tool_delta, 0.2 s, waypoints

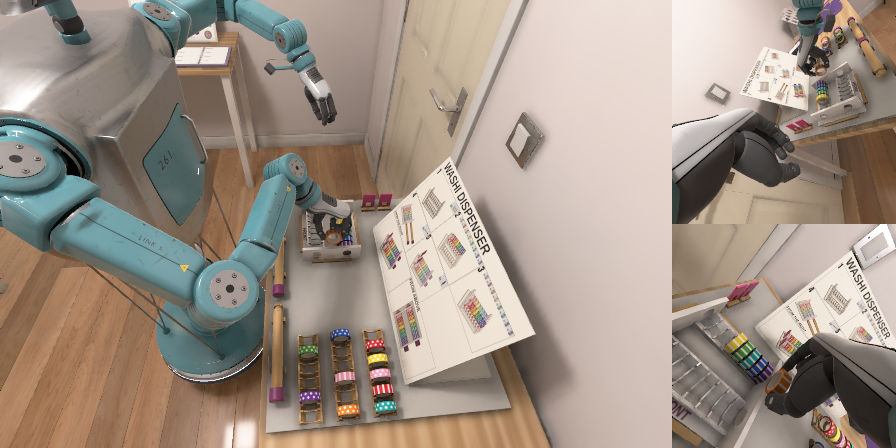R 17 655 496, 1 98 -17, 100 0 9, 22, tips 15 22 124, 15 72 125, 7 45 63. L -19 545 837, 17 99 2, -64 9 76, 16, tips 16 -31 124, 24 -62 125, 6 -62 125. Base. Camera 760, 3 78 63, 100 -4 0

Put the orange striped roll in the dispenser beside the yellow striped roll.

R554517490499496500485t500512498i501489498m500500500 L500500500500500500501t500500500i500500500m500500500 B500500500
